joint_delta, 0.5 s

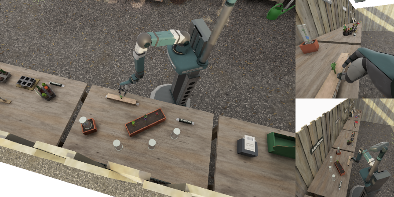R joints -9 65 115 -54 58, 599 125 69, 38 58 -72, 83 -55 0, 12, tips 15 27 124, 15 66 125, 7 44 74. Torso joints 818. Base. Camera 614 871 1376, -15 -43 -89, -96 28 2

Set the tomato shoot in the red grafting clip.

R485525459515500494t500504499i501496499m500500499 B500500500
